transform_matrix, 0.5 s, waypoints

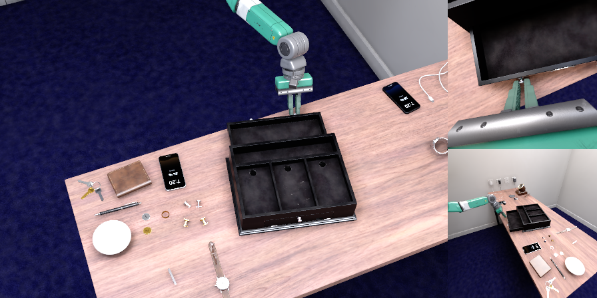R 425 -87 784, 42 -10 -90, -23 -97 -1, 10. Base. Camera 1477 -726 2254, -55 21 -81, 36 93 -1
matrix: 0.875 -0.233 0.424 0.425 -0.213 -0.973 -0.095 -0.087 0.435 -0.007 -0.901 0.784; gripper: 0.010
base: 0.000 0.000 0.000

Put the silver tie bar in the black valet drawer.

matrix: 0.875 -0.233 0.424 0.423 -0.213 -0.973 -0.095 -0.086 0.435 -0.007 -0.901 0.784; gripper: 0.026
